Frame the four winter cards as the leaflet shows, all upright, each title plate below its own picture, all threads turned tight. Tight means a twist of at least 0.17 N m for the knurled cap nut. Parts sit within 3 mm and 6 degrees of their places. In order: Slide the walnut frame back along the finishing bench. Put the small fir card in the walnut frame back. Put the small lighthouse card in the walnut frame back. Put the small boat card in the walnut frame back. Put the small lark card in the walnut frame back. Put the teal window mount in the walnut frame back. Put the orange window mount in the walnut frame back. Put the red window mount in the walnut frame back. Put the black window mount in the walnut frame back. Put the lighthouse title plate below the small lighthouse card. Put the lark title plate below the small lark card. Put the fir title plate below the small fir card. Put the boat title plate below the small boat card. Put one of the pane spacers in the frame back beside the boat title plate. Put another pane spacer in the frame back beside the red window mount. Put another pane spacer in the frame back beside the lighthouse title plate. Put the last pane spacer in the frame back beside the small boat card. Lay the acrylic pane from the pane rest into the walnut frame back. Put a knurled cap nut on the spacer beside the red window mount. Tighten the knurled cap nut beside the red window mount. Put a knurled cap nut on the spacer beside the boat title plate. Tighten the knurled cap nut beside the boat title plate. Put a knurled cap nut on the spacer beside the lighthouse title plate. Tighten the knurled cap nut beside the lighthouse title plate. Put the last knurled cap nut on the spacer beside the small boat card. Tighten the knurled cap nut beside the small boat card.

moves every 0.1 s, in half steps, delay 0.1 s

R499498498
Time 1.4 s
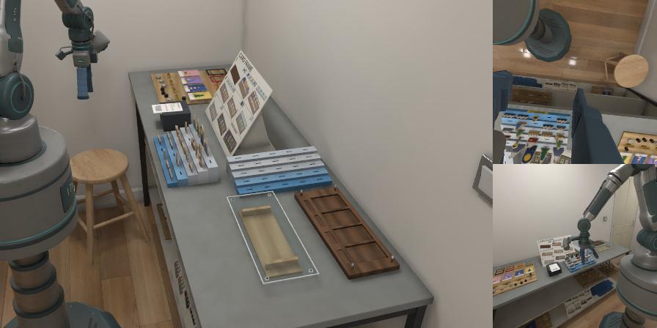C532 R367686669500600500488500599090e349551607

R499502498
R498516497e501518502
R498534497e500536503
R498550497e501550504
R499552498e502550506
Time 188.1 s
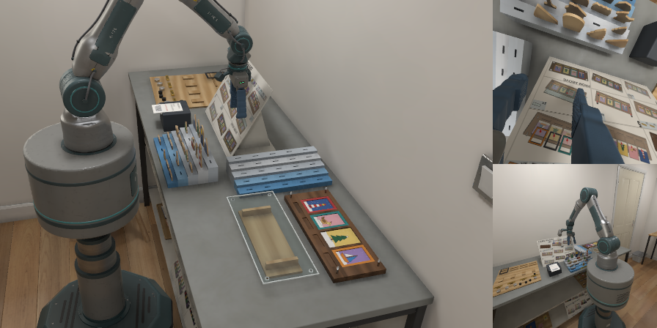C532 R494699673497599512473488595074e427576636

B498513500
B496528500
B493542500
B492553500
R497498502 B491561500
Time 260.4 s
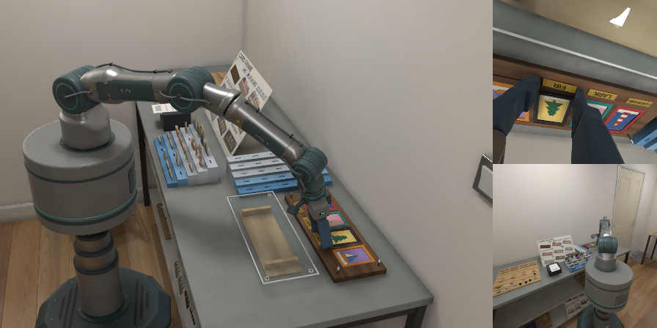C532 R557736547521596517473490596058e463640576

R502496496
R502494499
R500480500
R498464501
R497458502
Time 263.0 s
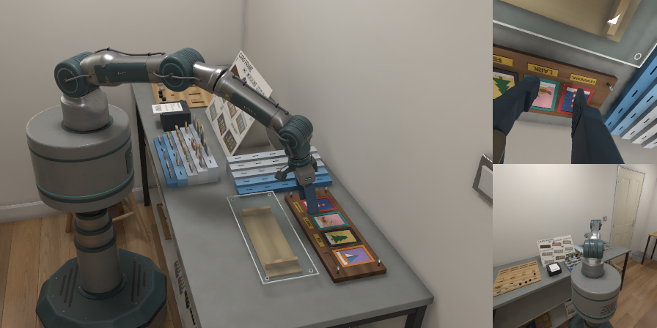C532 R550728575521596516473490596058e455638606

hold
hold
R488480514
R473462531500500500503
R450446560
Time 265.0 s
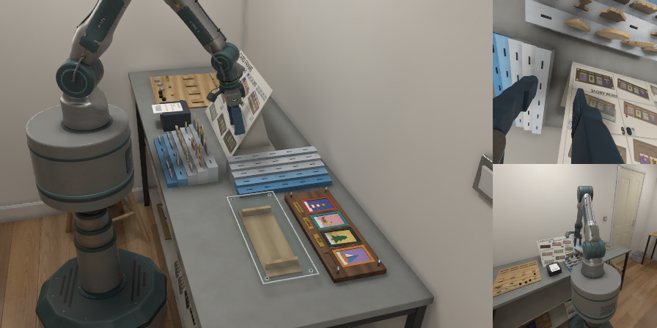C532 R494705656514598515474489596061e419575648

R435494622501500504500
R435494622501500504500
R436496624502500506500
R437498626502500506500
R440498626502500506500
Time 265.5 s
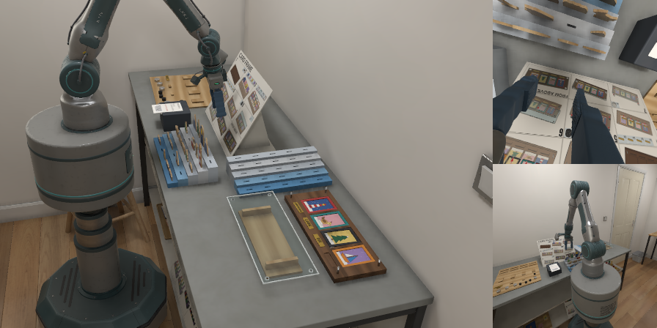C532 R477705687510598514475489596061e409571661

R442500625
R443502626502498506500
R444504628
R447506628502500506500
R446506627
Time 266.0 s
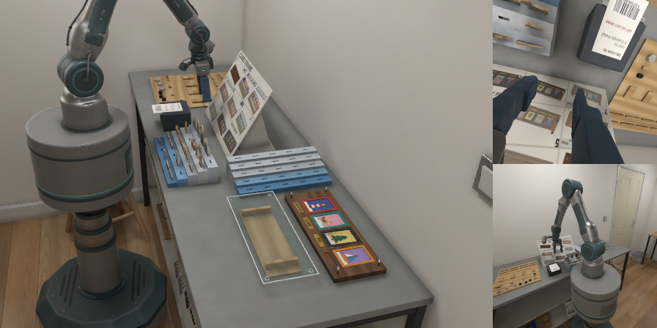C532 R462706719507599514475488596061e405571674

R446508627501500504500
R447510628504500505500
R448510630504500505500
R450510629
R449512627502498503500
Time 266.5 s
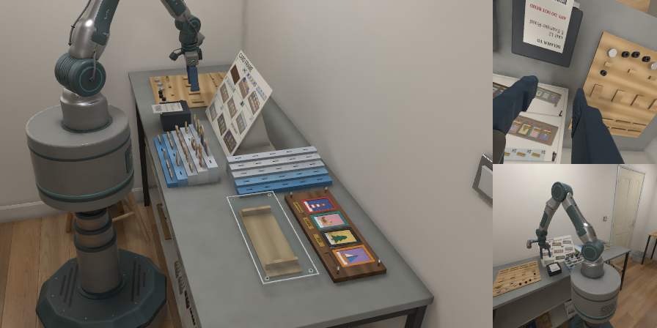C532 R449708751504599514476487596061e403575690

R447514628501498504500
R450514629502500506500
R450516629
R449518627502500503500
R447518628502500503500
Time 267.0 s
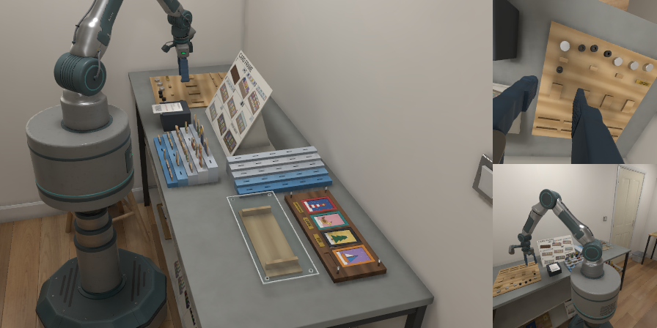C532 R435713782501599514476487596061e400585708

R447518628
R449520627502500503500
R447524626
R447526626502500503500
R446530624
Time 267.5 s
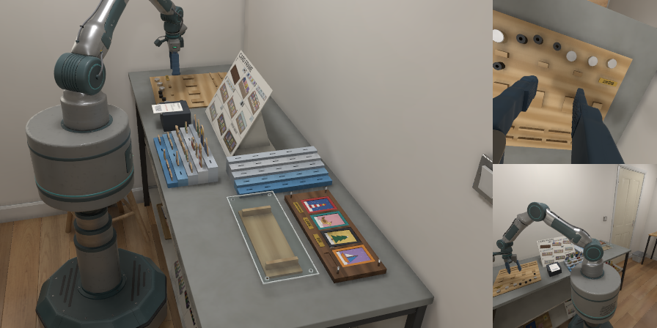C532 R422718814498599513476487596061e396601727

R450532619502500503500
R457534598
R465532577
R478528550
R486522531
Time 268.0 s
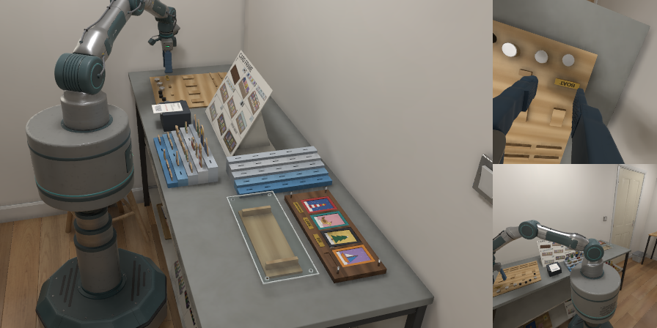C532 R411726839497599513477487596061e391625743

R495516516
R494510509
R497504502503500500500
hold
hold
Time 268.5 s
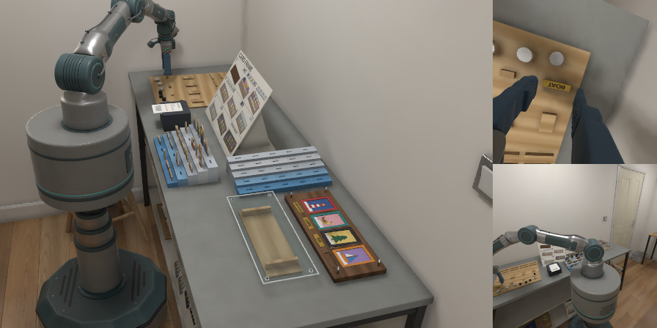C532 R409730842496599514477485596061e391633746

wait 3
R499498496
hold
R498496494
hold
hold
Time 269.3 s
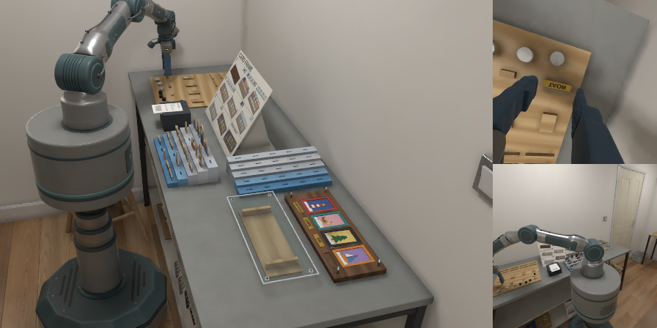C532 R410730842496599515477485596061e391632746

hold
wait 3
R500510497
R502524496
R501530494
R499524496
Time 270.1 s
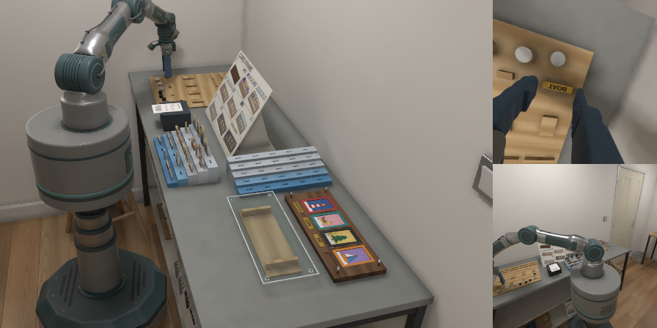C532 R410734842496599514477485596061e391634746

R498518497502498499500
R498514497
R499510496
R499506496
hold
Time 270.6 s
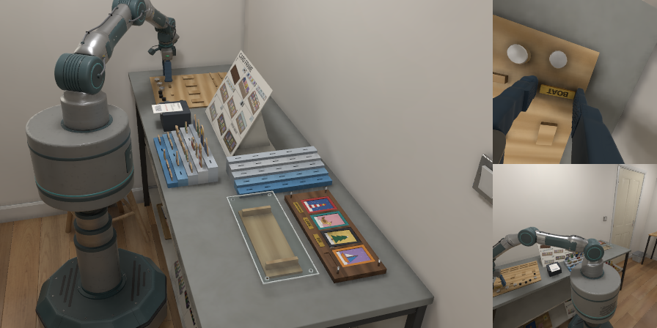C532 R410738841497599515476485596061e391636747

hold
R498496497500500500492
hold
hold
hold
hold
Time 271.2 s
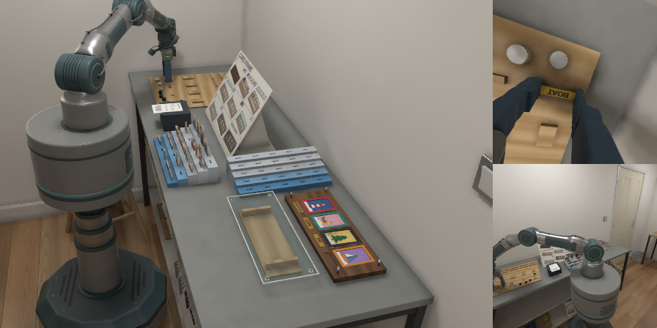C532 R410739841496599515476485596055e391636747

hold
R499496496500500500497
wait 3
R499482498
R499466498
R498458497
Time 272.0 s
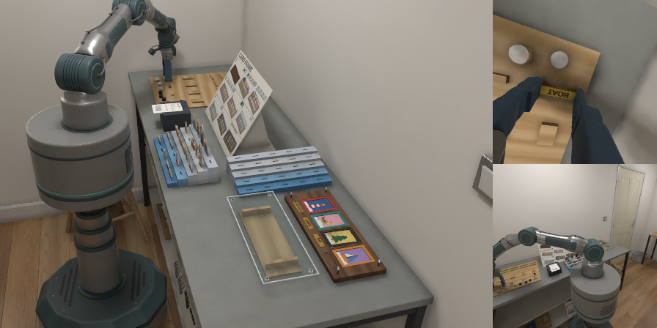C532 R410737841496599515476485596055e391636747

R498466497
R498476497
R499482498
hold
hold
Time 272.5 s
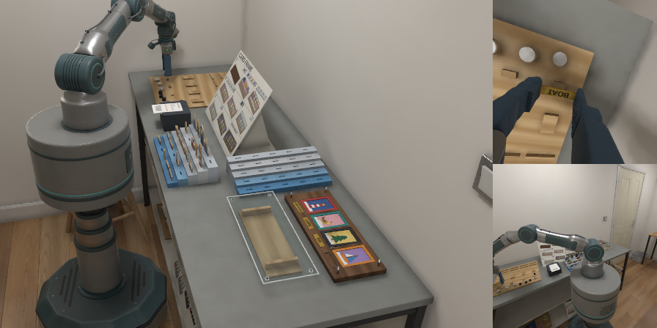C532 R410731841496599515476485596055e391632745

hold
hold
B501494500
B502483500
B504469500
B506458500
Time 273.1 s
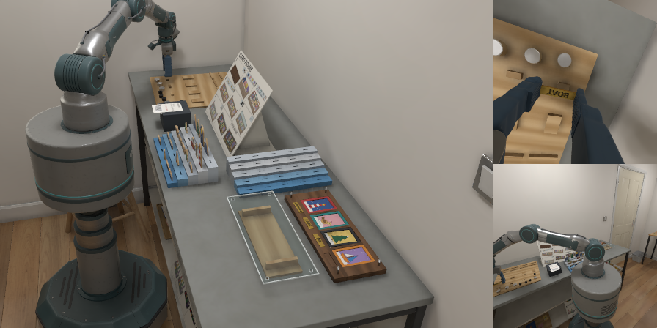C532 R412731836496599514476485596055e393631739

B507448500
B508440501
B509434501
B510431500
B509431500
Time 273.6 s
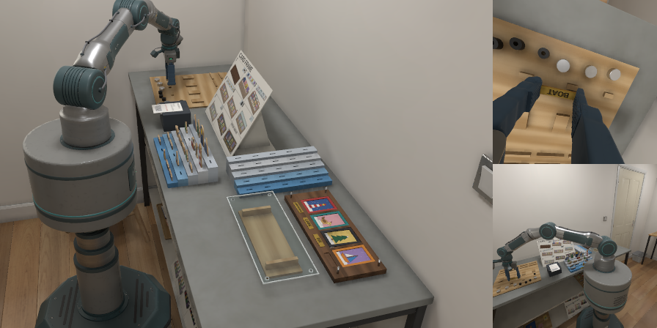C532 R418730810496599515476485596055e399631717

B509433500
B508439500
B507447500
B506457500
B504469500
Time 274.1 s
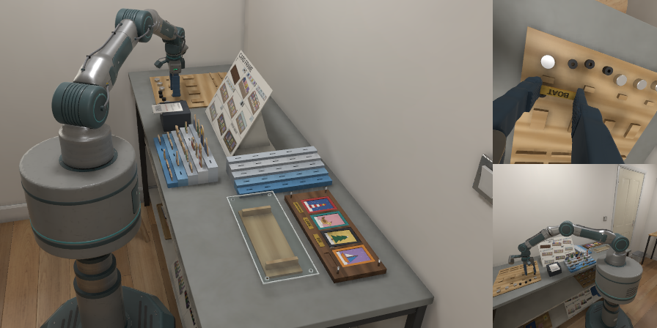C532 R427730780496599515476485596055e407632686

B502482500
hold
hold
hold
hold
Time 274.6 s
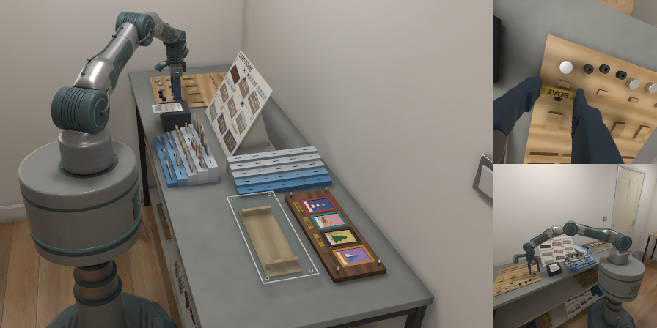C532 R428731774496599514475485596055e409632678

hold
hold
hold
R501474492
R507450482
R522418463
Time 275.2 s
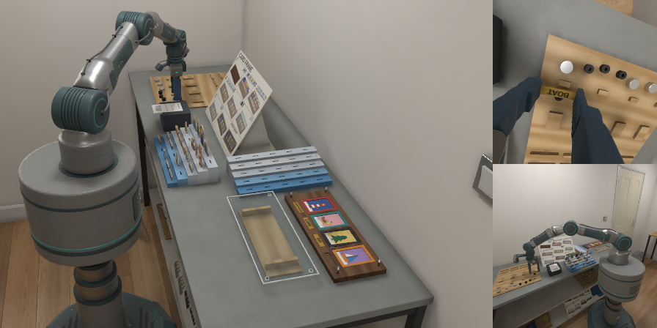C532 R428728773496599515475485596055e409628676

R534406439
R548402418
R553414402497500500500
R559432392
R561448386497498500500
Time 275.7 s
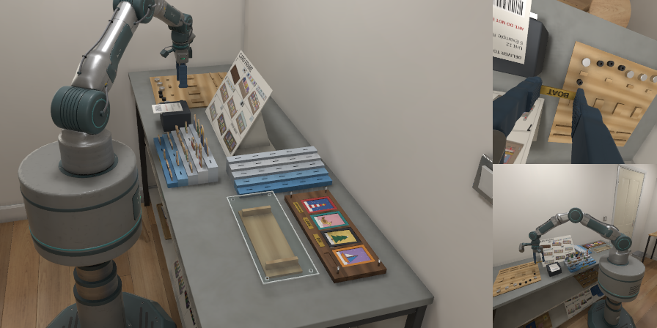C532 R438709758497599515476484596055e413607665

R563460382497498500500
R564468376
R564478376
R563486374
R563492374496500501500
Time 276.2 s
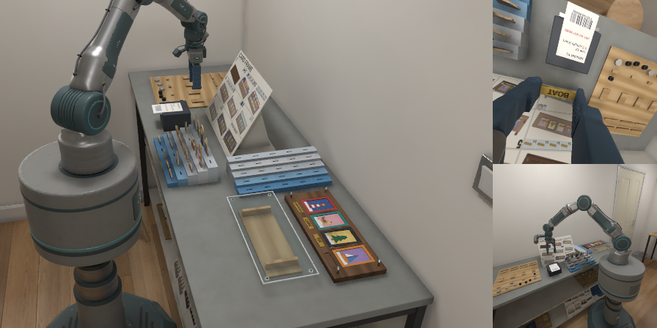C532 R454699729497599515475485596055e418589646

R563496374
R563502374
R563506374
R563508374496498498500
R563510374
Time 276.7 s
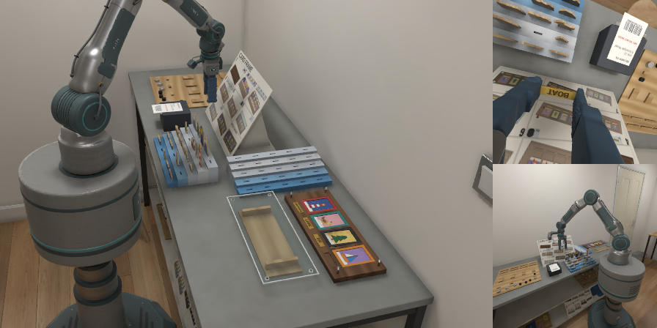C532 R470699698496599514475486596055e424580630

R561514376
R563516374
R563518374
R561518376
R561518376
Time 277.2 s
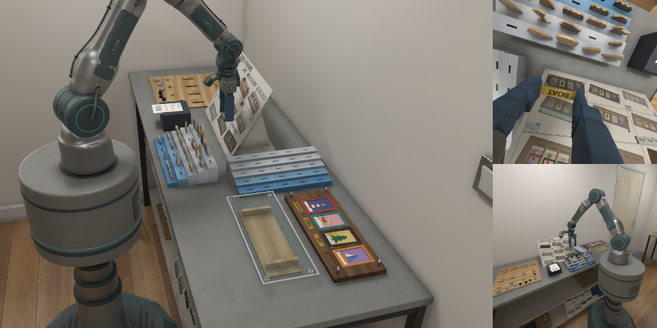C532 R486703668497599513474487596055e430577616

R561520376
R561522376
R561522376496500498500
R563522374
R563522374
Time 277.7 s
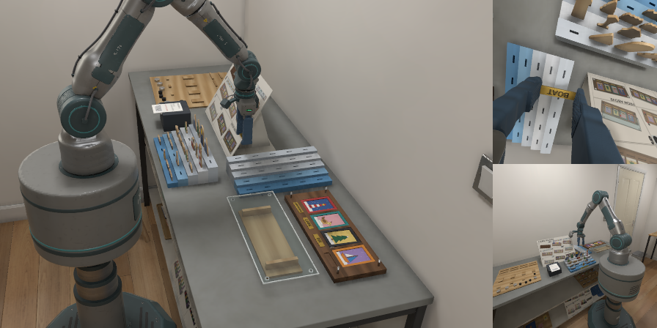C532 R502709637497599512474488596055e440579604

R561522376
R562520377
R561522376497498500500
R564522376
R564522376
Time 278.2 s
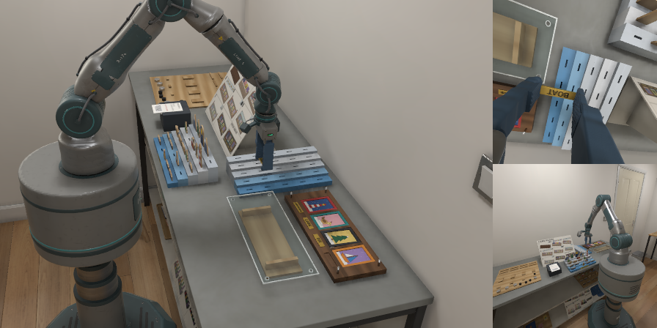C532 R518714606497599511473488596055e451585591

R562520377
R561518376
R564518376496500498500
R562518377
R563516379
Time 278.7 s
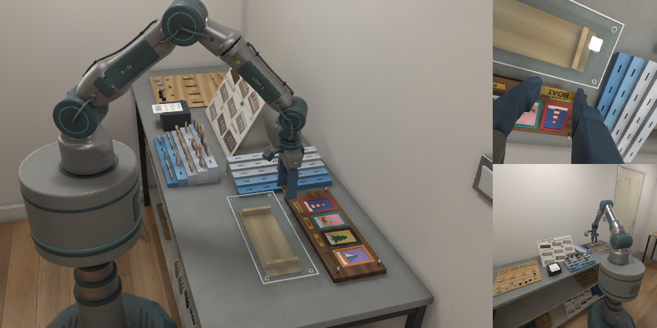C532 R534719575497599511473489596055e462596576

R563514379
R563514379
R562514380
R560514384
R552516403498498497500
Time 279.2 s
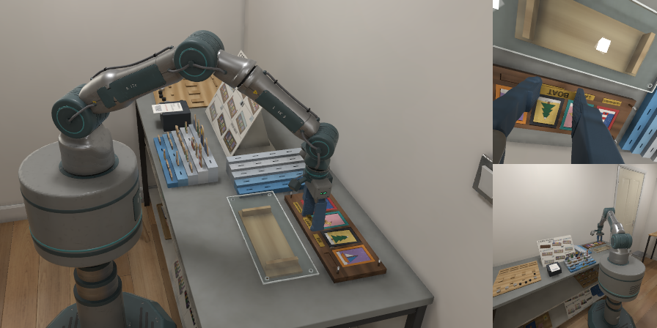C532 R550724545496599510473489596055e471614560

R540518424
R526518452
R515518471
R508516487
R502510493
